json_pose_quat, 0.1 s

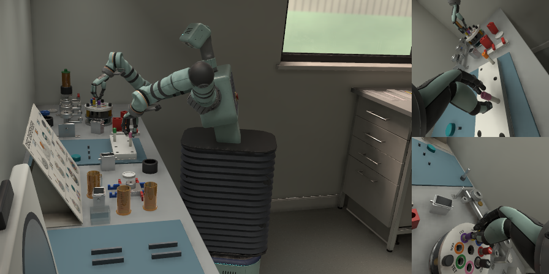R 636 -39 142, 0 0 -100, 77 64 0, 0, tips 13 34 104, 19 50 105, 4 44 104. L 395 315 92, 0 0 -100, -77 64 0, 26, tips 13 -20 104, 20 -58 105, 5 -59 105. Base. Camera -25 2100 713, 6 -95 -32, -99 -8 6
{"right": {"position": [0.636, -0.039, 0.142], "rotation": [0.000, -0.422, -0.906, 0.000], "gripper": 0.000, "thumb": [0.013, 0.034, 0.104], "index": [0.019, 0.050, 0.105], "middle": [0.004, 0.044, 0.104]}, "left": {"position": [0.395, 0.315, 0.092], "rotation": [0.002, -0.423, 0.906, 0.001], "gripper": 0.026, "thumb": [0.013, -0.020, 0.104], "index": [0.020, -0.058, 0.105], "middle": [0.005, -0.059, 0.105]}, "base": [0.000, 0.000, 0.000]}

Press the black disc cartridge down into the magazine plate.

{"right": {"position": [0.635, -0.039, 0.146], "rotation": [0.000, -0.423, -0.906, -0.001], "thumb": [0.014, 0.035, 0.104], "index": [0.018, 0.045, 0.104]}, "left": {"position": [0.394, 0.315, 0.092], "index": [0.020, -0.059, 0.105], "middle": [0.005, -0.058, 0.105]}}
